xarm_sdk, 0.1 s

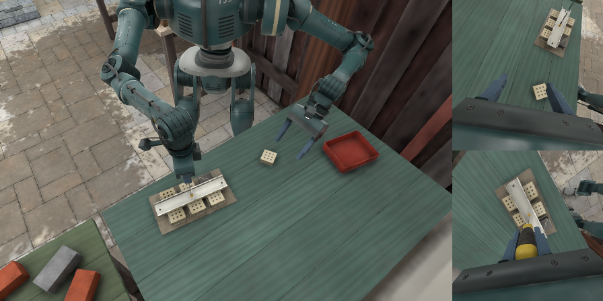R 569 -9 169, 0 0 -100, -96 -28 0, 28. L 426 283 135, 44 -45 -77, -72 -70 0, 80. Base. Camera 964 131 837, -59 -5 -81, -8 100 0
right.set_servo_cartesian([568.8, -9.4, 169.3, 179.8, 0.2, -73.8])
right.set_gripper_position(213)
left.set_servo_cartesian([425.7, 283.3, 135.1, -179.9, -39.2, -45.7])
left.set_gripper_position(617)
base.move(0.0, 0.0, 0.0)

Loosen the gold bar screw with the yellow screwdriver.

right.set_servo_cartesian([569.2, -11.9, 169.3, 179.8, -0.2, -103.4])
right.set_gripper_position(0)
left.set_servo_cartesian([425.3, 283.2, 135.1, -179.9, -39.2, -45.7])
